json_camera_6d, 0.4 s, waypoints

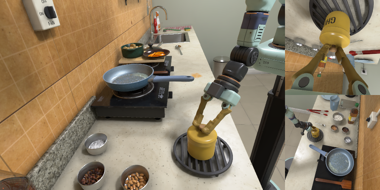R 174 88 499, -47 88 12, 51 38 -78, 19. Camera 1310, -10 -87 -49
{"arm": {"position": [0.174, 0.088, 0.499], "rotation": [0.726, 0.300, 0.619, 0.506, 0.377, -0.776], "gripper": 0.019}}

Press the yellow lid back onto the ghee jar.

{"arm": {"position": [0.175, 0.094, 0.503], "rotation": [0.727, 0.296, 0.619, 0.506, 0.378, -0.775], "gripper": 0.000}}
